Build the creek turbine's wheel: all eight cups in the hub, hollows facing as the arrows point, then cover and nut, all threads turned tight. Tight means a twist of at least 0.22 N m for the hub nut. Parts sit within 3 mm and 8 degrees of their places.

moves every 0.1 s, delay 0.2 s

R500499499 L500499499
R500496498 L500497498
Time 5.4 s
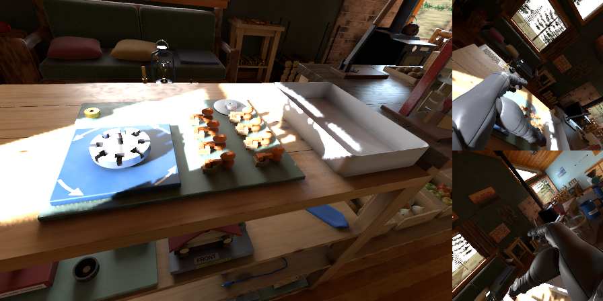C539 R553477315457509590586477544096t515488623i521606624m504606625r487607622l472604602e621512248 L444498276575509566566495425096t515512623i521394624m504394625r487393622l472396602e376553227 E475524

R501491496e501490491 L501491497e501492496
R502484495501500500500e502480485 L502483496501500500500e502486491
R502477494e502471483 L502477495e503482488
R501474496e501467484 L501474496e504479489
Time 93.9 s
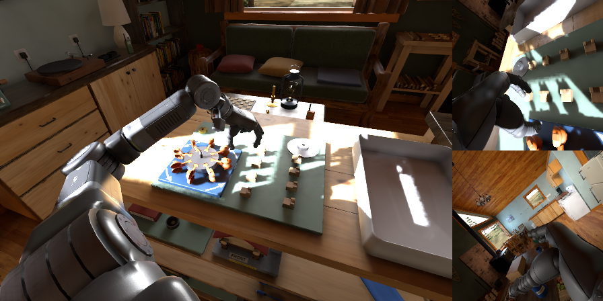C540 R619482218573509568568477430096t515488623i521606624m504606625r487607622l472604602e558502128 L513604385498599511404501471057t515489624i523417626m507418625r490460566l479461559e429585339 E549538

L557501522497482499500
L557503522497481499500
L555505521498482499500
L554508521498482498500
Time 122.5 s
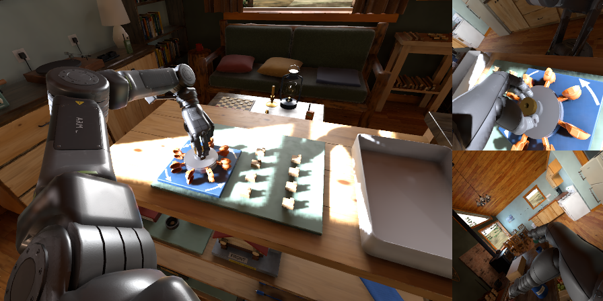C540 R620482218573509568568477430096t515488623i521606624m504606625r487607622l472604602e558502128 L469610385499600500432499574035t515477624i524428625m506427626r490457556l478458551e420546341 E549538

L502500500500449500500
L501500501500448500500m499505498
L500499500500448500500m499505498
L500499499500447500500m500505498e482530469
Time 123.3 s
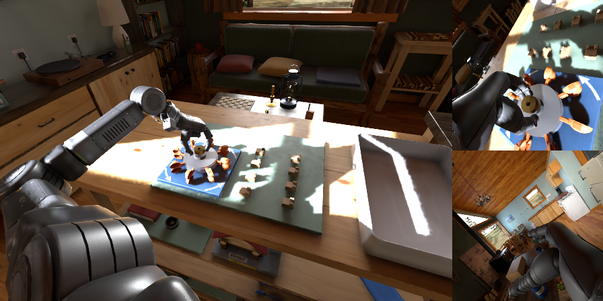C540 R620482218573509568568477430096t515488623i521606624m504606625r487607622l472604602e558502128 L469609384500600499423500436036t515477624i524426625m506427625r490457556l478458551e398579316 E549538

L501501499499451501500i499503500
L501501499499450501500
L502501499499448501500i499503500e514470529
L502500499499447501500
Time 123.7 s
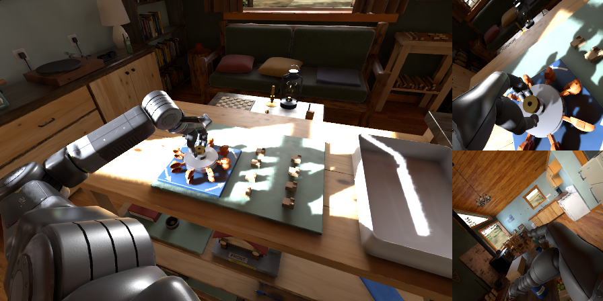C540 R620482218573509568568477430096t515488623i521606624m504606625r487607622l472604602e558502128 L469609384502600499495499400033t515477624i523427626m506431624r490457556l478458551e399577319 E549538

L502499499499449502500i500503500m500501500
L500499500500465502500
L500499500500485502500m500499500
Lm500498500
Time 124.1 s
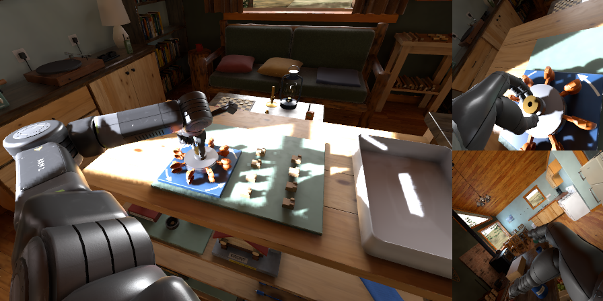C540 R620482218573509568568477430096t515488623i521606624m504606625r487607622l472604602e558502128 L469610384501600500552500414032t515478624i523429626m506432624r490457556l478458551e408560332 E549538

L500499500500500500500t500499500i500501499m500497501
hold
L502499500i501500499
Lt500500499m500499500
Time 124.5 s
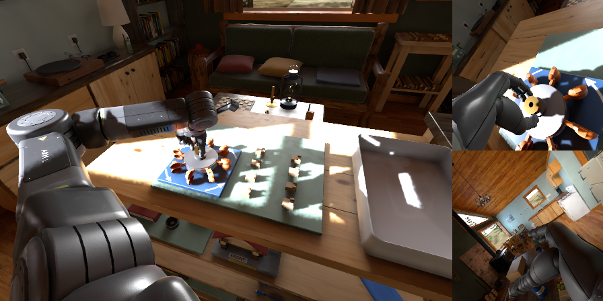C540 R620482218573509568568477430096t515488623i521606624m504606625r487607622l472604602e558502128 L469610384501600500553500415033t515478624i523429625m506429625r490457556l478458551e409558333 E549538

L503500500t500504500i501496500m500495500r500501502l500501501
L504500500t500505500i500496500r500502506l501502505
L504499500i500496500r500501505l500501503
L504499500r500501503l501502506
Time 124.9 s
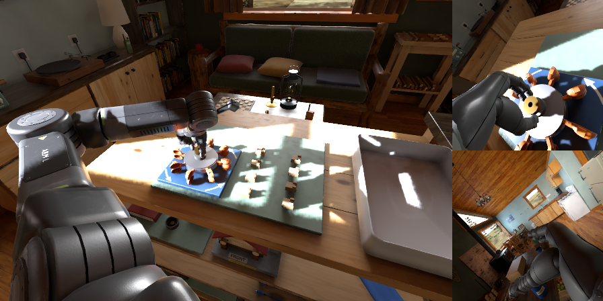C540 R620482218573509568568477430096t515488623i521606624m504606625r487607622l472604602e558502128 L470610384501600500552500415039t515480624i524426625m506425625r490458558l478459552e409558334 E549538

Lr500502504
hold
Ll500500502
Lr500500502
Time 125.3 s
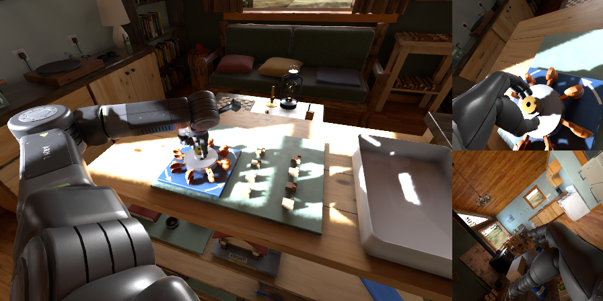C540 R620482218573509568568477430096t515488623i521606624m504606625r487607622l472604602e558502128 L471610384501600500552500415043t515482624i524424625m506424625r490461563l479461558e410557334 E549538

Ll500500501
hold
L502499501r500499501
L503499501
hold
L502500500
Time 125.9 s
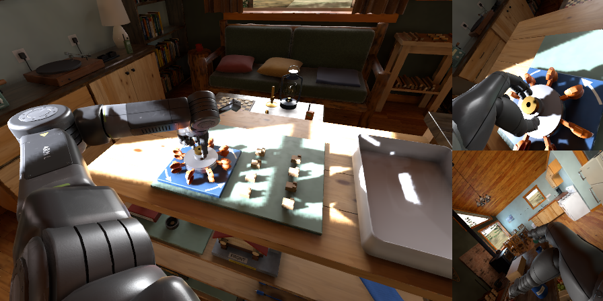C540 R620482218573509568568477430096t515488623i521606624m504606625r487607622l472604602e558502128 L471610384501600500552500415043t515482624i524424625m506424625r490460566l478461559e410556334 E549538

hold
hold
L501499500500508500500t500496501i500504501m501504500
L501499500500518500500m501505500
L501500500499532500500t500496500i500504500m500505500e478538476
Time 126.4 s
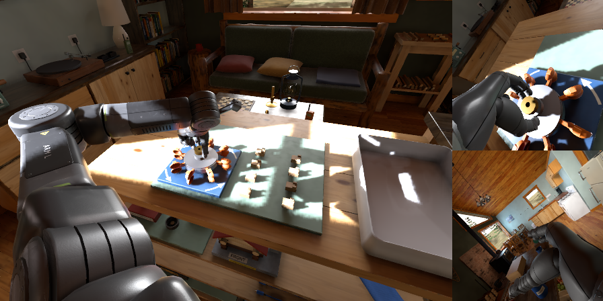C540 R620482218573509568568477430096t515488623i521606624m504606625r487607622l472604602e558502128 L471610384501600500549500413042t515482624i524425625m506425625r490460566l478461559e409558334 E549538

L500500500499544500500t500495500i500506500m500505500
L499500500500551500500t500495500i500506500m500501500
L500499500501552500500i500501500e484529470
L501500500501551500500t500495500
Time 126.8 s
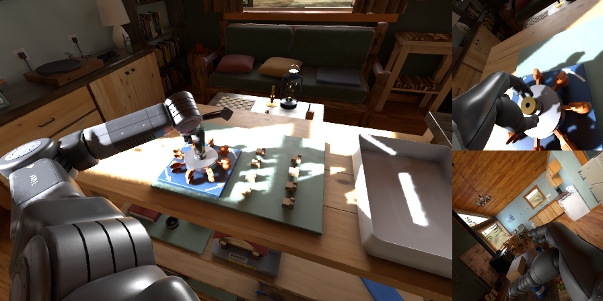C540 R620482218573509568568477430096t515488623i521606624m504606625r487607622l472604602e558502128 L471610384501600498492498400032t515476625i524430626m506429626r490460566l478461559e401575322 E549538

L501499500500550500500t500498499i499504499m500502499
L501499501500549500500t500492498i499508499m500505499r500500499l501500499
L501500501500549499500t500488497i499511498m500509498r500500497l501500497
L501500501500550499500t500486497m500508498
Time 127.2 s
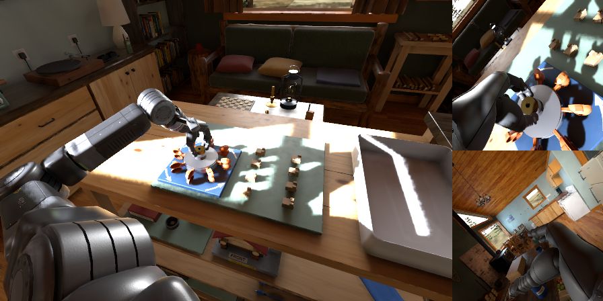C540 R620482218573509568568477430096t515488623i521606624m504606625r487607622l472604602e558502128 L471610384500600499427499432029t516474624i524431626m506429625r490460566l479461559e398578317 E549538

L501500501500551500500t499486496i499508498r500500497
L501499501500553500500t499485496r500500497l501500497
L501499502500553500500
L502499502500552500500t499486496r500500497
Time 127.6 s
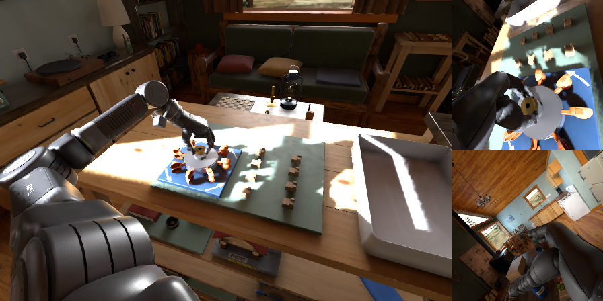C540 R620482218573509568568477430096t515488623i521606624m504606625r487607622l472604602e559502129 L471610385500600499400500500026t516474624i524433625m507431625r490460562l479461556e404571327 E549538

L501499502501552501500r500500497l500500498e541429536
L501498502501552501500
L503499502500553501500
L503499502500552500500t497487497i498509498m499507498r500499498l500499499
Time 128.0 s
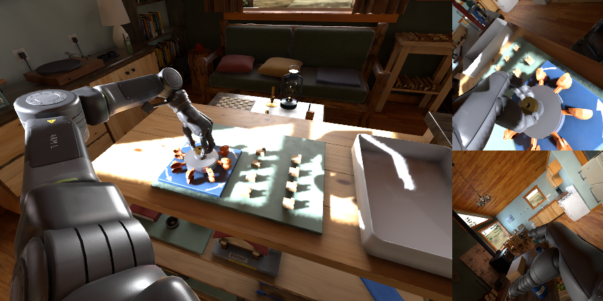C540 R620482218573509568568477430096t515488623i521606624m504606625r487607622l472604602e558502128 L470610385499600500435499576026t517473624i525432626m507430625r490460559l479461553e420545340 E549538

L504499501500552500500
L504499501500553501500
L504499500500552502500r499499499l500499499
L505499500500541502500
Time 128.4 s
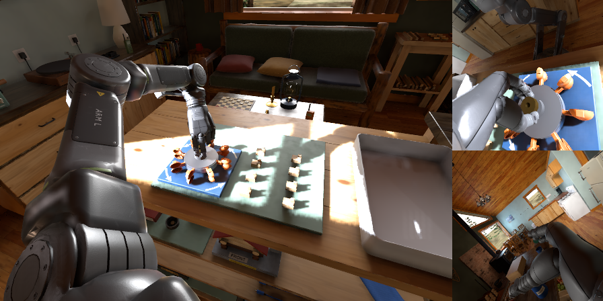C540 R620482218573509568568476430096t515488623i521606624m504606625r487607622l472604602e558502128 L470610385501600501495499600026t517472624i524432626m506430625r490459557l479460552e439538348 E549538

L504499500500527501500
L504499500500519501500t495487497r500498499l500499499
L504499500500517501500
L504499499501517501500
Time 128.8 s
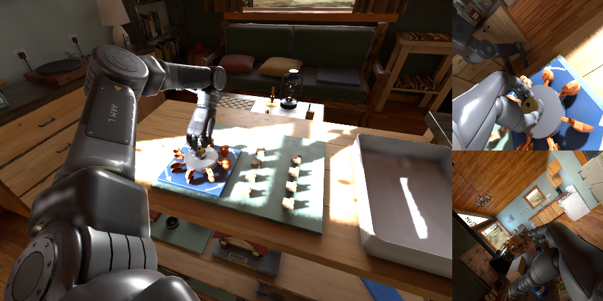C540 R620482218573509568568476430096t515488623i521606624m504606625r487607622l472604602e558502128 L471610385500600500543500590026t517472624i524432626m506430625r490458556l478459551e445536348 E549538

L505499499500517501500e497505500
L504499499500514501500e493514502
Le494511501
hold
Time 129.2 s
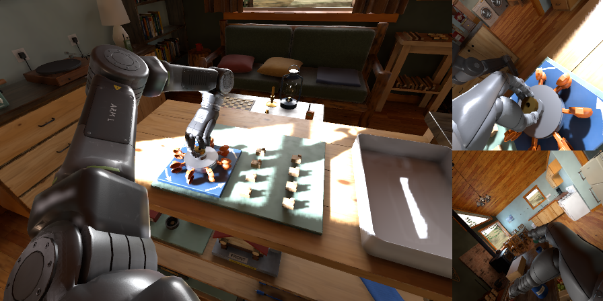C540 R620482218573509568568476430096t515488623i521606624m504606625r487607622l472604602e558502128 L471610385500600500561500580026t516472625i524432626m506430626r490457556l478458551e443539348 E549538

Lt495488496
hold
L502499500500500500500
hold
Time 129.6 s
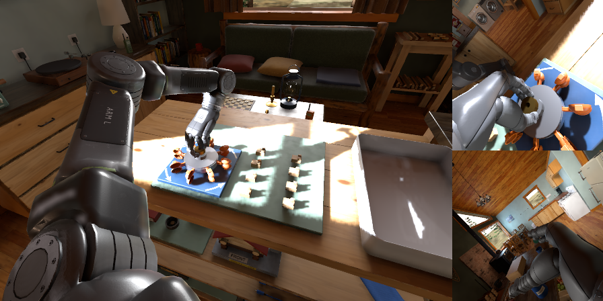C540 R620482218573509568568477430096t515488623i521606624m504606625r487607622l472604602e558502128 L471610385500600501561500579027t516473624i524432626m506430626r490457556l478458551e442539348 E549538

hold
hold
L504499499501493501500t498492498i499506499m500505499
L504499499501483501500t499498500i500501500m500501500e505494500
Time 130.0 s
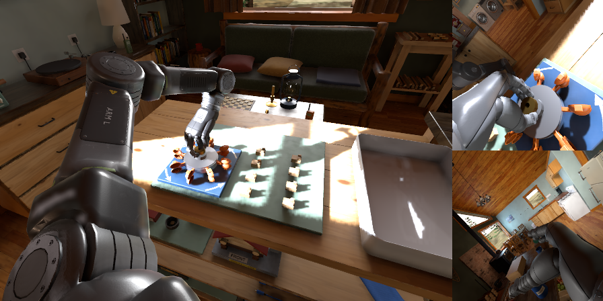C540 R620482218573509568568477430096t515488623i521606624m504606625r487607622l472604602e558502128 L470610385501600500561499580027t515473624i524432626m506430626r490457556l478458551e442540348 E549538

L504499499500468501500t500501500i500499500m500499500e505494500
L504499499500454501500t500501500i500499500m500499500e496500499
L502499500500448500500t500502500i499499500m500498500e482505496
L500499500500447500500t500502500i499500500m500498500
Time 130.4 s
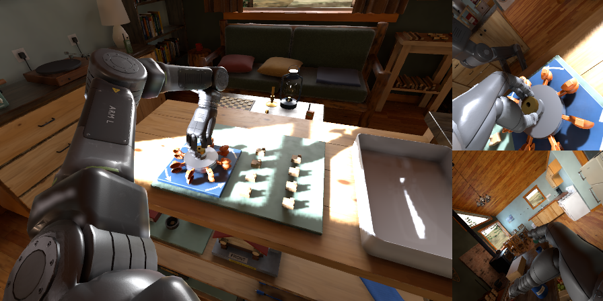C540 R620482218573509568568477430096t515488623i521606624m504606625r487607622l472604602e558502128 L471610385500600501521499598031t515475625i525429626m506429626r490457556l478458551e442539348 E549538

L499499499500447501500t500503500i499498499m500497500
L499499499500447500500m500500499
L499499499500446500500
L499499498500447500500t500501500i500499500m500501500r500501502l500501501
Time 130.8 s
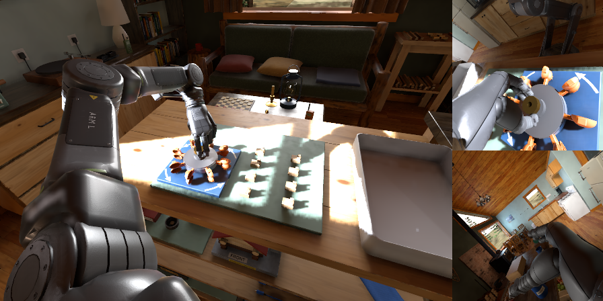C540 R620482218573509568568477430096t515488623i521606624m504606625r487607622l472604602e558502128 L471610385499600500446499584036t514477624i524427626m506426626r490457556l478458551e426542343 E549538

L501500498500447500500r500502504l500501504
L503500499500447500500t501501500i500501500r500501503l500501503e461566464
L502499499499446500500i500501500r500501506l501502505
L500499499499447500500r500501505l501500503
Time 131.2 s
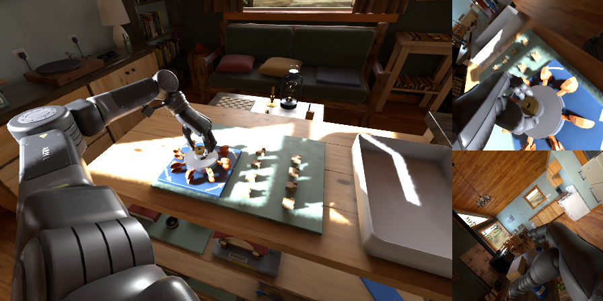C540 R620482218573509568568476430096t515488623i521606624m504606625r487607622l472604602e558502128 L471610385499600500402499521036t514478624i524427626m506427626r490459559l478459554e406564330 E549538

L501499499500448500500l500500503
L501500499500448501500r500500502l500500502
L501500499500449501500r500500502e496519485
L502500500500449500500r500500502e504522493
